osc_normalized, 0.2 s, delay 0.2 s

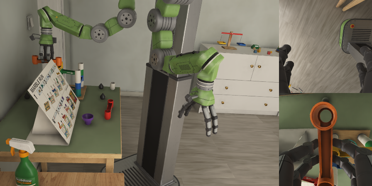R 430 -427 233, 8 12 -99, -51 -85 -14, 18, tips 18 -16 145, 18 18 146, -18 18 146, -18 -16 145. L 122 446 212, 0 0 -100, 0 -100 0, 126, tips 18 74 147, 18 -74 147, -18 -74 147, -18 74 147. Base. Camera 818 961 688, -56 -72 -41, -81 58 9

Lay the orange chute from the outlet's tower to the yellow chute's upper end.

[-0.176, 0.120, 0.008, 0.000, 0.000, 0.000, 0.95, 0.000, 0.000, 0.000, 0.000, 0.000, 0.000, 0.000, 0.000, 0.000, 0.000, 0.000, 0.000, 0.000, 0.000, 0.000, 0.000, 0.000, 0.000, -1.00, 0.000, 0.000, 0.000, 0.000, 0.000, 0.000, 0.000, 0.000, 0.000, 0.000, 0.000, 0.000, 0.000, 0.000, 0.000]
